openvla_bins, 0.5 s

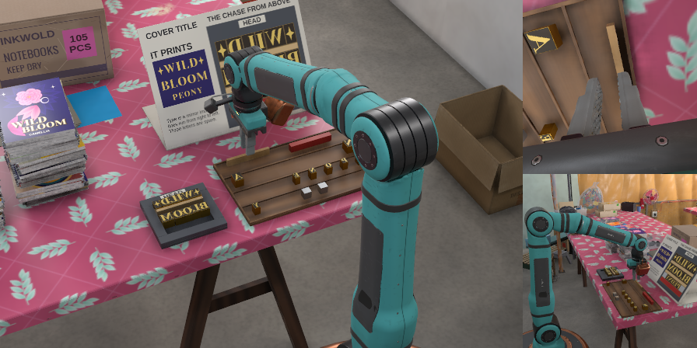R -32 -65 2057, 0 75 66, -41 -60 68, 18. Camera 1378, -1 -75 -66

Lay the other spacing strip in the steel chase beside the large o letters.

134 125 134 128 128 128 42
